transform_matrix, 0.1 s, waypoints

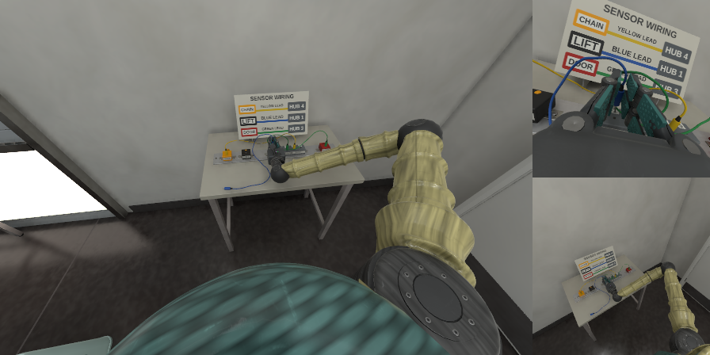R 802 -395 106, 95 -31 0, -31 -95 0, 12. Base. Camera 122 -35 669, 61 -29 -74, -43 -90 0
matrix: -0.002 -0.314 0.949 0.802 0.003 -0.949 -0.314 -0.395 1.000 0.003 0.003 0.106; gripper: 0.012
base: 0.000 0.000 0.000

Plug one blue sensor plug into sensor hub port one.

matrix: -0.002 -0.314 0.949 0.802 0.003 -0.949 -0.314 -0.397 1.000 0.003 0.003 0.101; gripper: 0.000
